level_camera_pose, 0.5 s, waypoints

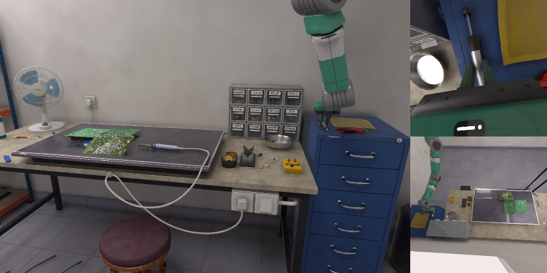R 601 380 1381, 6 94 34, 98 0 -19, 18. Base. Camera 1236, 0 31 95, 100 0 0
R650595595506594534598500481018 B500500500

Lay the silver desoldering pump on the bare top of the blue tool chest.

R650595595506594534598500482032
